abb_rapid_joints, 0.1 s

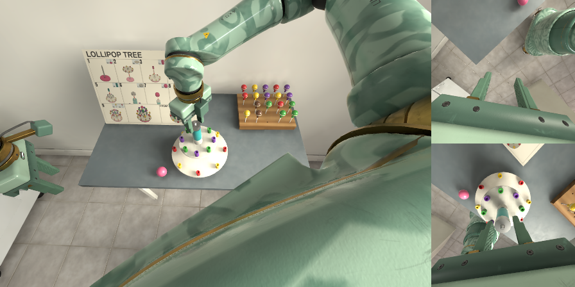R joints 106 37 -119 116 -113 79 -144, 402 -159 217, 1 0 -100, 32 -95 0, 39. L joints 103 47 -111 111 116 -88 -1, 432 219 233, 0 0 -100, -100 -2 0, 48. Torso joints 398. Base. Head -33 60. Camera 102 -37 639, 42 -28 -86, -55 -83 0
T_ROB_R: MoveAbsJ [106.2,36.9,-118.6,115.7,-113.4,78.9,-144.3], vmax, fine, tool0;
T_ROB_R: g_MoveTo 39.0;
T_ROB_L: MoveAbsJ [102.7,47.2,-111.3,110.8,115.8,-87.7,-0.6], vmax, fine, tool0;
T_ROB_L: g_MoveTo 48.0;
Set_torso [398.4];
Set_base [0.0,0.0,0.0];
Set_head [-33.4,59.6];

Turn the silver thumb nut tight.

T_ROB_R: MoveAbsJ [106.1,36.8,-118.6,115.7,-113.5,78.9,-143.9], vmax, fine, tool0;
Set_base [0.0,-0.1,0.0];
Set_head [-33.2,59.7];
